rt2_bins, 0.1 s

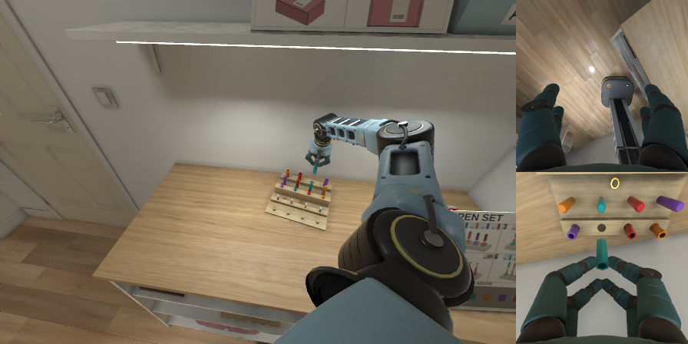R 403 -734 147, 14 -31 -94, 92 39 0, 10, tips 19 -13 130, 19 14 130, -19 5 130, -19 -5 130. L 509 214 386, 0 0 -100, 0 -100 0, 112, tips 19 66 131, 19 -66 131, -19 -66 131, -19 66 131. Base. Head -46 41. Camera 112 -62 683, 52 -54 -66, -72 -70 0

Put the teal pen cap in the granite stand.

0 129 129 128 128 128 128 255 128 128 128 128 128 128 128 128 128 128 128 128 129 129 128 128 128 128 0 128 128 128 128 128 128 128 128 128 128 128 128 126 126 128 128 128
